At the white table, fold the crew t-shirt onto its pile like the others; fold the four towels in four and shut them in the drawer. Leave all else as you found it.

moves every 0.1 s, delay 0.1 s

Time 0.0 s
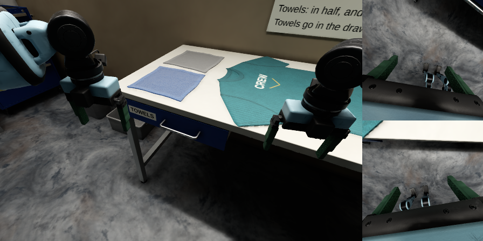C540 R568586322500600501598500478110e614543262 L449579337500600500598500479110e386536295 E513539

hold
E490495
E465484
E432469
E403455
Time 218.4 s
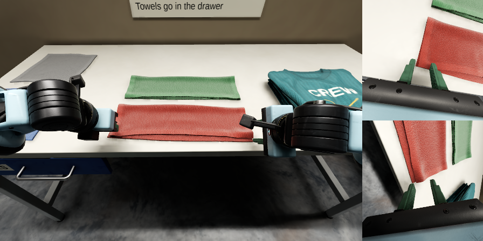C547 R554599331499578563499437578035e626548271 L445599335499585552600500502035e376552273 E500546

R505485497496502501500 L493484495496500500500
R504485499495504502503 L492484496495500500503
R504484500493506503500 L490484497493500500500
R505483501491508505503e500487500 L489483497492500500503
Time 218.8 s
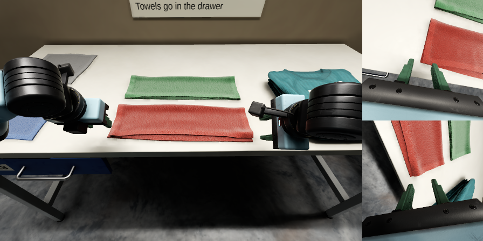C547 R556592330499582558503442582041e627545269 L442592332500589546600500502041e374548271 E500546

R504483501489510506500 L489483497491500500500
R504483500489511506503 L489483498491500500503e500487499
R503484500489511505500 L489484499492500501500
R503486500490510505503 L490486499493500501503
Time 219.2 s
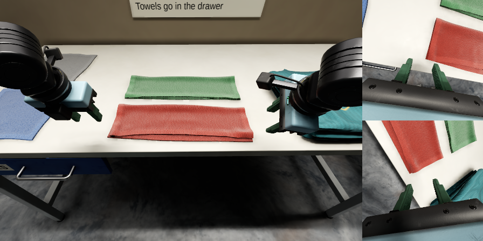C547 R558585330500590545520456588047e626540270 L437585331500594534600500501047e373544270 E500546

R502489500492508504500 L493490498493500500500
R502492501494506502500 L495492498495500500500
R501496500497504501500 L497495499
hold
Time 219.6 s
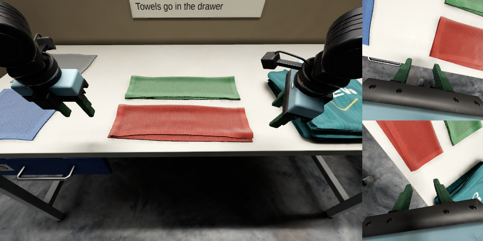C547 R559580330499594534532468589050e624537271 L434580330500597526600500501050e374542271 E500546

hold
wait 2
B500501500
B501503500
B502506500
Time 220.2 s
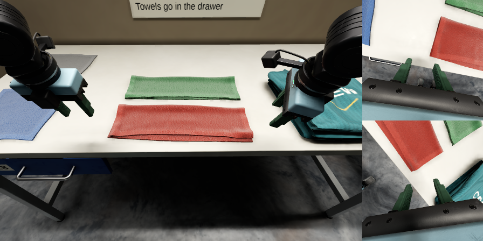C547 R559580330499594534533468589050e624537271 L434580330499596526600500501050e374541271 E500546

B502509500
B502512500
B503514500
B503516500
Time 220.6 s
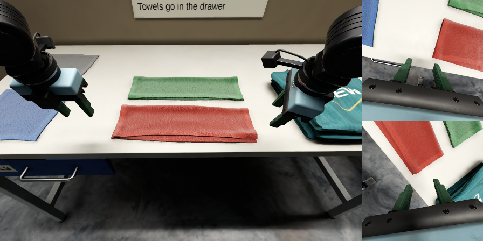C547 R559580330499594534533468589050e624537271 L434580330499596526600500501050e374541271 E500546

R500500501 B504518501
B505520501
B505523500
B505525500
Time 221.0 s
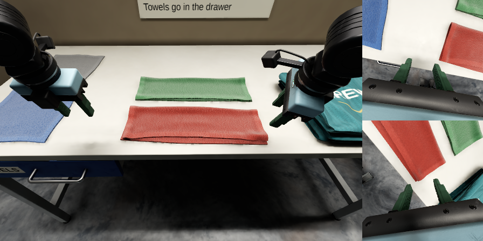C547 R559580330499594534533468589050e624537272 L434580330499596526600500501050e374541271 E500546

B506526500
B506528501
L500500501 B507530501
B507532501
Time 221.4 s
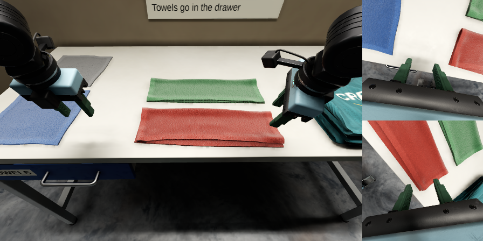C547 R559580330499594534533468589050e624537271 L434580330499596526600500501050e374541271 E500546

B507534500
B507535500
B508536500
B508537501
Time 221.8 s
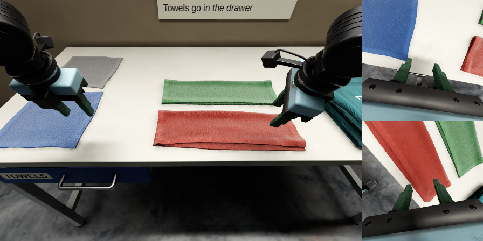C547 R559580330499594534533468589050e624537271 L434580331499596526600500501050e374541271 E500546

B508538501
B509539501
B509540500
B509540500
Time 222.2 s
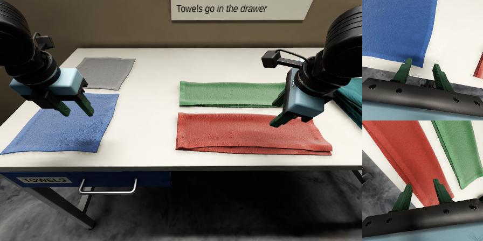C547 R559580330499594534533468589050e624537272 L434580331499596526600500501050e374541271 E500546

B508540501
B508540501
B509540501
B509540500
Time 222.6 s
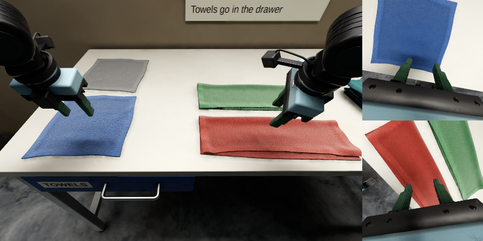C547 R559580330499594534533468589050e624537271 L434580331499596526600500501050e374541271 E500546

B509540500
B509539501
B508539501
B508538501
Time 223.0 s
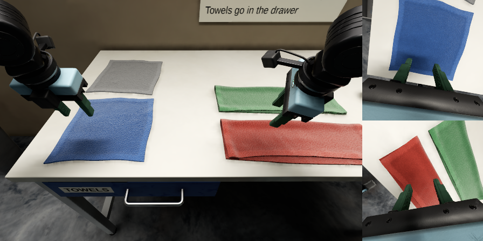C547 R559580330499594534533468589050e624537272 L434580331500596526600500501050e374541271 E500546

B508537500
B508535500
B507534500
B507533501
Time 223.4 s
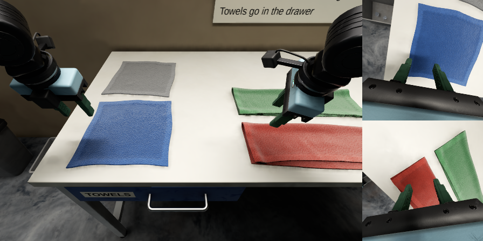C547 R559580330499594534533468589050e624537271 L434580331500596526600500501050e374541271 E500546

B507531501
B507530501
B506528500
B505526500
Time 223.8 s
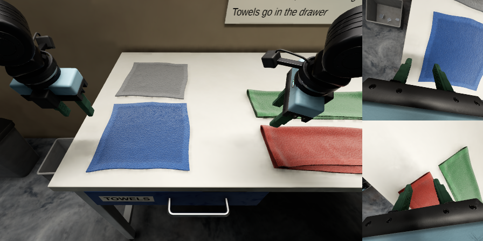C547 R559580330499594534533468589050e624537271 L434580331500596526600500501050e374541271 E500546

B505524500
B505521501
B505519501
B504517500
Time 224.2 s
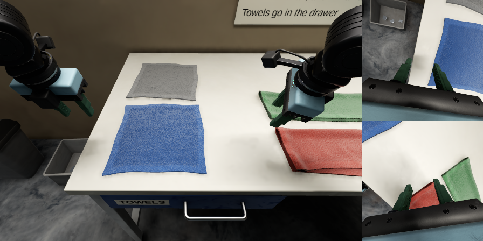C547 R559580330499594534533468589050e624537272 L434580331500596526600500501050e374541271 E500546

B503515500
B502513500
B502510500
B502508500
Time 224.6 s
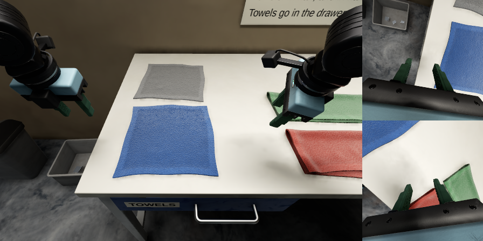C547 R559580330499594534533468589050e624537271 L434580331500596526600500501050e374541271 E500546

B501505500
hold
hold
hold
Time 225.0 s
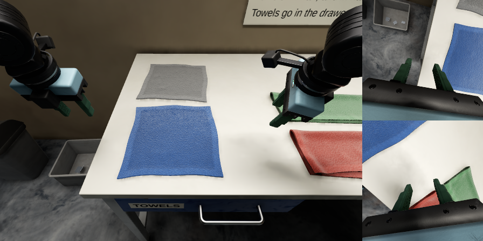C547 R559580330499594534533468589050e624537271 L434580331500597526600500501050e374541271 E500546

hold
hold
hold
hold
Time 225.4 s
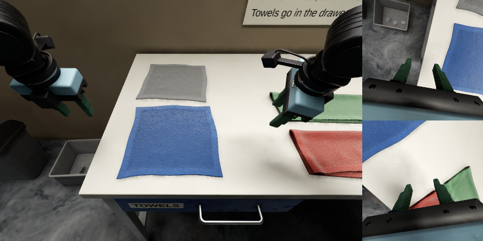C547 R559580330499594534533468589050e624537271 L434580331499596526600500501050e374541271 E500546

R497502501499499500500 L503502500499504501500
R494503501498498499500 L505503501499508502500
R491505501498498499500 L507505501498510503500
R489505501497498499500 L508505501498512503500
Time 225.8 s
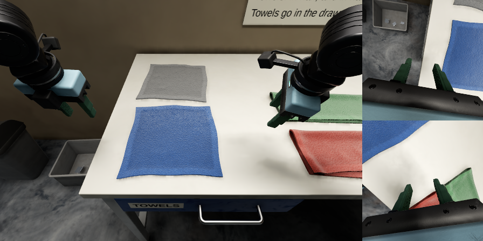C547 R557581330500595533531469590050e623537273 L435581331499597525600502494050e375542271 E500546

R489506502497497499500 L509506501498514503500
R487507503497497499500 L510507502497515503500
R486507503496497499500 L511507502497516504500
R486507503496496499500 L511507502497517504500
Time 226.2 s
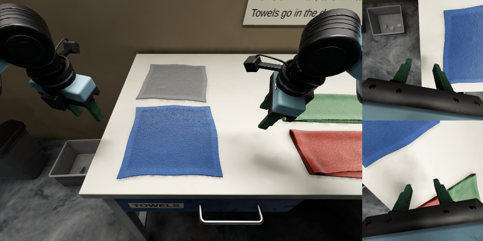C547 R552584331500596528527473592050e619538277 L439584332500598521596506472050e378542275 E500546

R487507502496496499500 L512507502497517503500
R487507502496497499497 L511507502497516503500
R486507502497497499500 L511507501497516503500e508500507
R486508502497496500500 L511507501497517503500e510499508
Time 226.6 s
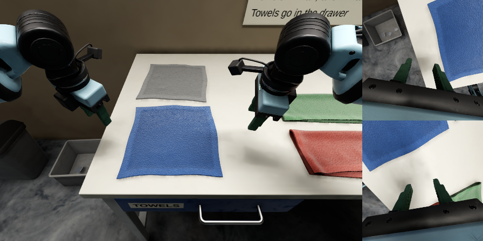C547 R546587333500598522522478595047e613539282 L444587332499599517585509449050e382543279 E500546

R486507502496496500500 L511507502497517502500e510500508
R486507502496496499500 L512507502497517502497
R486507503496496499500 L512507502498517502500
R486507503496497500500e487500508 L511507501498518502500
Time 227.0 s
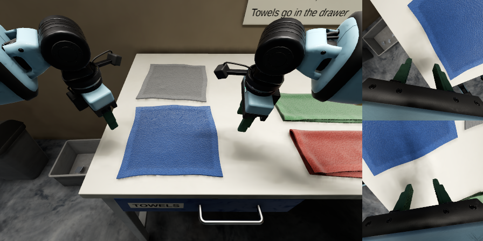C547 R540590333500599517515484597047e607540286 L449590333500599512569509428047e386543282 E500546

R486507502496497500500e486499508 L511508501497517502500
R486507502497496499500 L511507502497517502500
R487508502497496499500 L512507502497517501500
R487507502496496500500 L511507502497517501500
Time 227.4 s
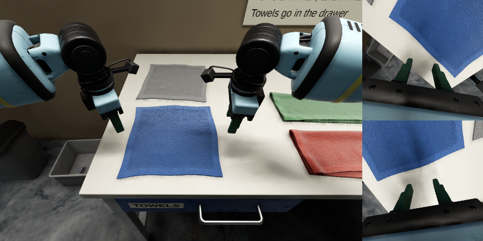C547 R534594335500599511510489599047e601540290 L454593334500600508548508412047e391545286 E500546

R486506503496497500500 L511507502497517501500
R486507503497497500500 L511507501497517501500
R487507502497497500500 L510507501498516501500
R488506502497496500500 L510506501498515500500
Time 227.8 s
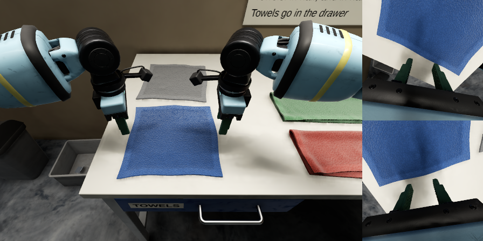C547 R528596336500600505505495600047e594542293 L459596335500600504524504403047e396546288 E500546

R490505502497497500500 L509505502498513500500
R491505501497498500497 L508505501498511500500
R492504501498498500497 L506504501498509500500
R494503501499498500500 L504503501499507500500e504498502
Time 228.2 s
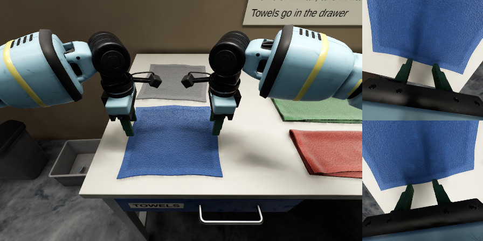C547 R524599336500600501501499600044e589544295 L463599335500600501505501400047e399548291 E500546

hold
L501500500
hold
hold
hold
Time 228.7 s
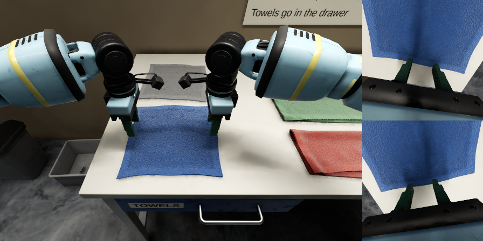C547 R523599337500600500500500600044e587544296 L464599335500600500500500400047e401547291 E500546

hold
R500503500 L500503500
R501507501 L499506500
R501510501 L499510500
R501511501 L499512500
R501512500 L499513500
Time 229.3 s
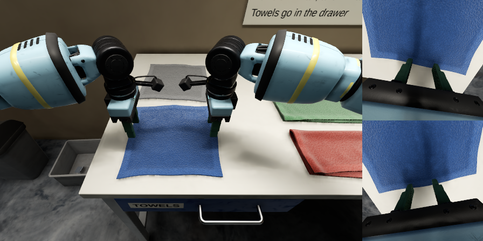C547 R523601337500600500500500600044e588546296 L463601335500600500500500400047e400548291 E500546

R501513500e500503500 L499512500
R501512500 L499512500
R501510501 L499511500
R501509501 L499509501
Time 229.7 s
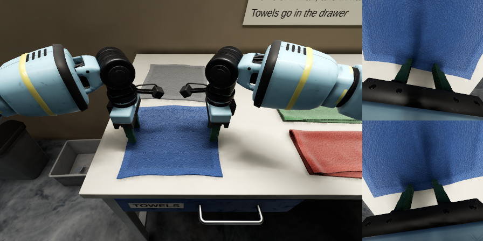C547 R523607337500600500500500600044e588548296 L463607335500600500500500400047e400551291 E500546

R501507500 L500506501
L500504500500500500497
hold
hold
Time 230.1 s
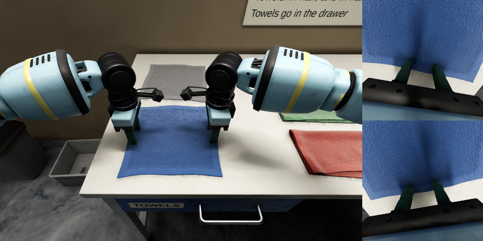C547 R523609337500600501500499600044e588549296 L463609336500600500501500400044e400553291 E500546

hold
hold
R501504500499500500493 L500504500500500500493
hold
hold
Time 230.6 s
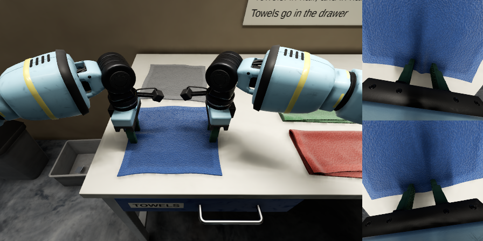C547 R523609337499600500499500600037e588549296 L463609336500600501501501400037e400553291 E500546

hold
R500504500500500499493 L500504500499500500493
hold
hold
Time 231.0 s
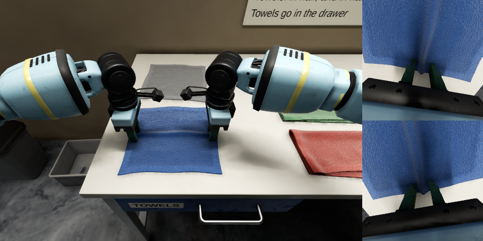C547 R523609338500600501499499600030e588549296 L463609336500600500501500400030e400553291 E500546

R501504499499500500500
R501504500499500500494 L500504500500501501494
hold
hold
hold
